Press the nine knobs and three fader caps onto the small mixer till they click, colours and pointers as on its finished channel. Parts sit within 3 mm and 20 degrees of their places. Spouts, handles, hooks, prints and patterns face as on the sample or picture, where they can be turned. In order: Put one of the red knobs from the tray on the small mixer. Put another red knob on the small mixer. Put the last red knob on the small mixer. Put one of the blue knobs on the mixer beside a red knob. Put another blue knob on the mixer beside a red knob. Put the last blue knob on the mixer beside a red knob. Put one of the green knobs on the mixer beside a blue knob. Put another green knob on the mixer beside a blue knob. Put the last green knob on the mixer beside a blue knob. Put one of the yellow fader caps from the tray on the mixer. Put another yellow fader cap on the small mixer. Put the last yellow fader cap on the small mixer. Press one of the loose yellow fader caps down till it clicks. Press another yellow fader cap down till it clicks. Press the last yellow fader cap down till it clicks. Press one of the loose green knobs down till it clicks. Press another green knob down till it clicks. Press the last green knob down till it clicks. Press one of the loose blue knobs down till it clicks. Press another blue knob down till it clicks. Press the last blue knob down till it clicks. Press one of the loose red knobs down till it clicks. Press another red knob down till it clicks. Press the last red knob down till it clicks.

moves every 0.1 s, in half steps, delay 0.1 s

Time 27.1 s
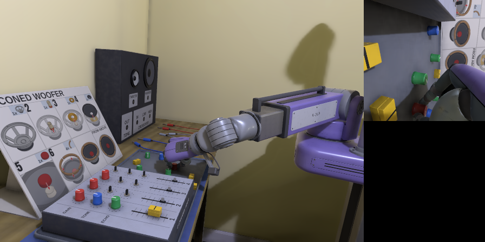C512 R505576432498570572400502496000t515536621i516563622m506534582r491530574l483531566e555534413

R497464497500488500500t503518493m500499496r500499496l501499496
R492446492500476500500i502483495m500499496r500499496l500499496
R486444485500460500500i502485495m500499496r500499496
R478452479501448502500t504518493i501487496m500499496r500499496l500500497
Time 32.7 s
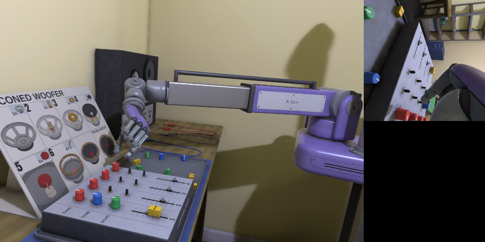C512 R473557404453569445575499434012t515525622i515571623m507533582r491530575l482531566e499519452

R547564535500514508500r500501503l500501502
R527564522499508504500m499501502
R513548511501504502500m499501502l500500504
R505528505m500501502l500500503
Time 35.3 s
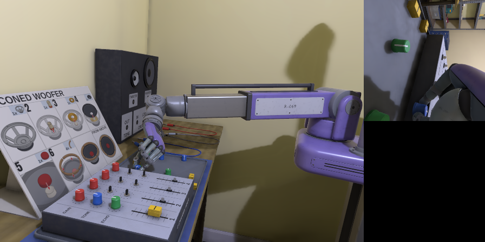C512 R479565409446567450569502428000t515537621i516563622m507533578r492529570l484530560e510526456

R499402475498526501500m500499496r500499496
R498414461498540501500m500499496r500500496l500501499
R495432452498550501500
R494450448498554501500m500500497r500500497l501501499
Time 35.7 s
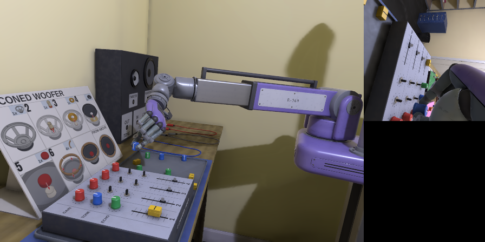C512 R478548403436567464550501413000t515537621i516563622m507531573r492528566l483530558e519512449

R494466446498556501500
R494474446498558501500m500501498r500500497
R494482448499556502500
R494488446499556502500
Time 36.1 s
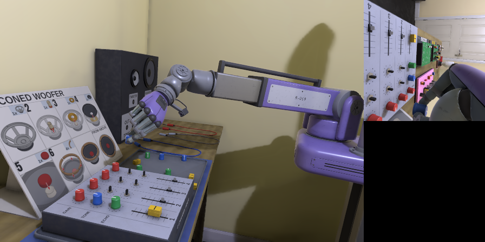C512 R476542393427568491513500401000t515537621i516563622m507532571r492528565l484531557e530508433

R492494446499556502500
R491498444499556502500
R492502446499556502500
R490506447499556502500
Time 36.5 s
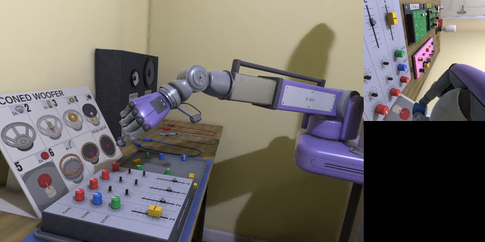C512 R474542383429567519474500403000t515537621i516563622m507532571r492528565l484531556e536508413

R490512447499554502500
R488522447501554502500
R490544455501546502500
R491562465501538502500
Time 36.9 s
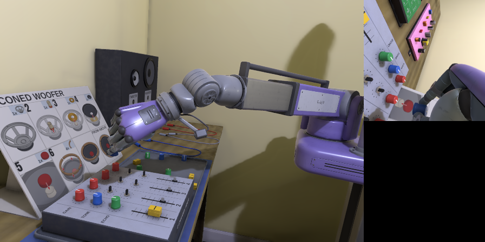C512 R472547373439567542442499418000t515537621i516563622m507532571r492528565l484531556e536512391

R495568483501522502500
R498558494
R502538501
R502518501t501514495i502483495m500500499
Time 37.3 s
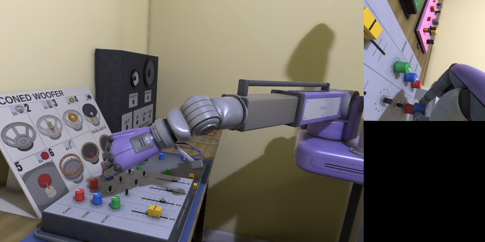C512 R471558371443567548434498425000t515537621i516563622m507532571r492528565l484531556e536522385

hold
R501500502
hold
hold
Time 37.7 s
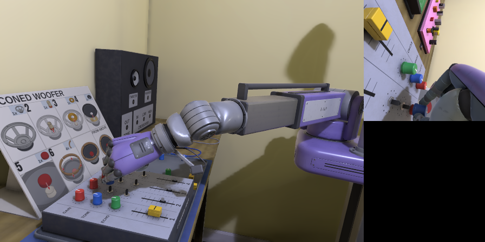C512 R471559371443567548435498424000t514536621i516562622m507533570r492528565l484531556e536523385

hold
R502500501494496500500
R504504501490494501500t503515494i503485496
R503506503492496500500
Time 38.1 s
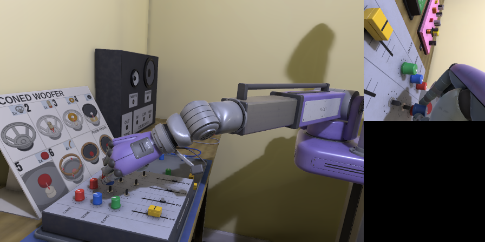C512 R471560371442568545436496423000t514536621i516562622m507533570r492528565l484531556e536523387

R501506502
R501508502
R502510501
hold
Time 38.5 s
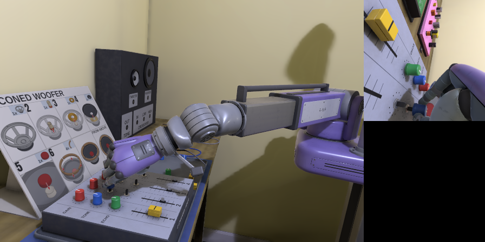C512 R471562371442569543437495423000t515536621i517562622m507532570r492528565l484531556e536525388

hold
R501498502
hold
hold
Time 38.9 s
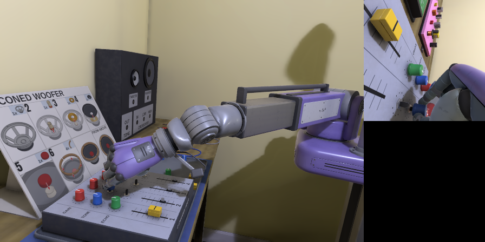C512 R471562371442569543437495423000t515536621i517562622m507532570r492528565l484531556e536525388

R501504502t502508497i500492498r500500499
R501508502t499500500i499500500r500501500l500501500
R501508502t500499500i500501500r499500500l499500500
Rr500500499l500499500
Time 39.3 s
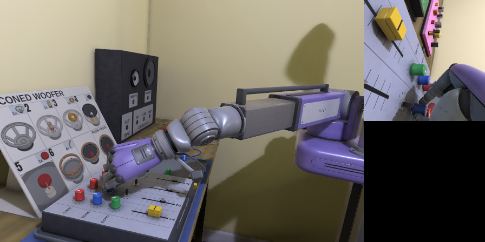C512 R471564371442569543437495423000t514535622i516564623m507532570r492529565l483531556e536527388

Rt500499500i501500500r500499500l501500500
Ri500501500l501500500
R501490502t500495500i500505500m500500501r500500501l500500501
R501478502t501491500i500508500m500501508r499501505l499500505
R505452509500498500500i499506500m500501511r500501506l500499507
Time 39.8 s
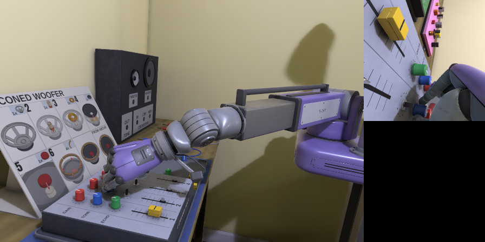C512 R471563371442569543437495423003t514532622i517567623m507532570r492528566l483531557e536525388

R509436525500494500500m499502511r500500506l500501507
R518446559499486498500m499503508r500502507l500501505
R525474591501476498500i499499500m500501503r499502505
R530492610501472498500m500501503r499502504l499501506
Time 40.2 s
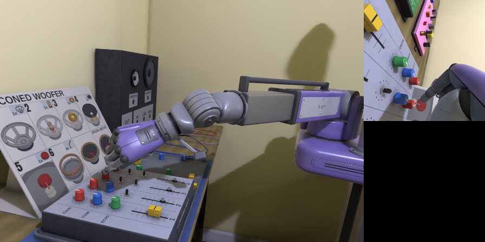C512 R474553378440569539442495419013t515525622i516572623m506535583r492530574l483531564e539517401

R531500614501472498500m500501503l499501506
R530504612501472498500r500501502
R530506612501472498500l500501502
R530508612501472498500
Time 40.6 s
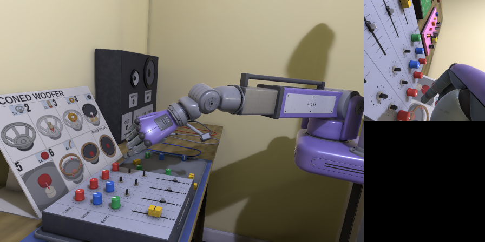C512 R479554400434570527459497409013t515525622i515571623m506536586r491531578l482532570e545517428

R530510612503472497500
R531514614503470497500
R530516612503470497500
R530520612503470497500
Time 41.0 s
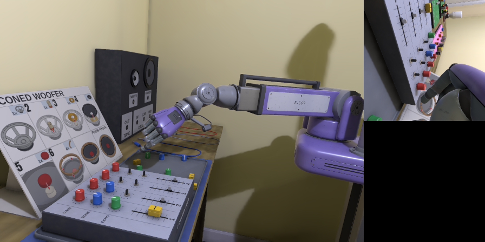C512 R485556422431570514479499402014t515525622i515571623m506536586r491532579l482533570e548519452

R530526610503472497500
R529534608503472497500
R528542602503474497500
R521546577503480497500
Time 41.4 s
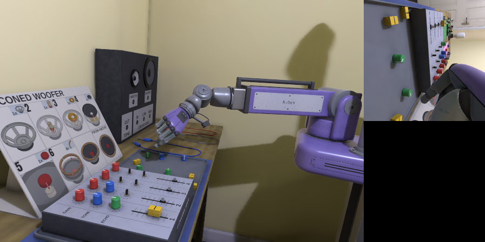C512 R491562444430571502498501400014t515525622i515571623m506536586r491532579l482533570e550524474

R514546552501488498500
R507532525501494498500
R503518510
hold
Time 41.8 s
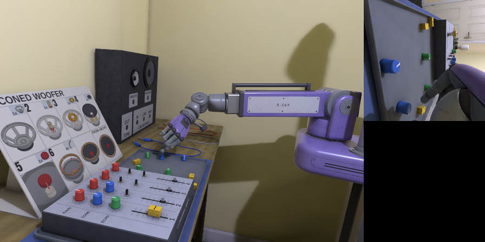C512 R494570453430572496506501400014t515525622i515571623m506536586r491532579l482533570e549529481

hold
hold
R502510501t500501501i500497500
R501522502t500504500i500493499
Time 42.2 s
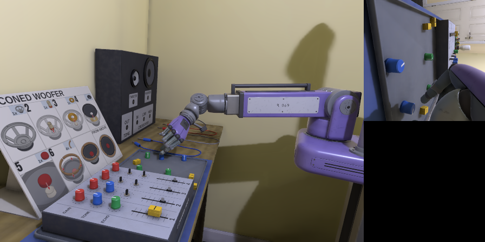C512 R494571453431572497506502400013t515525622i515570623m506536586r491532579l482533570e549530481

R500524500t500508500
R502520499t500510500
R502510501t500504500i500498500
Rt500504500i501495499
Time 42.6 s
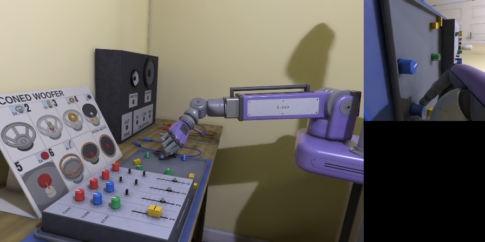C512 R494575453431572497506502400002t515533622i515564622m506536586r491532579l482533570e549533481

Rt500503499i500501500r500499499
Rt501511496i501494499m500499497r500499496l501499498
Rt502517493i502487497m500498496l501499496
Rt502516493i502484495m500498496r500499496l502499496
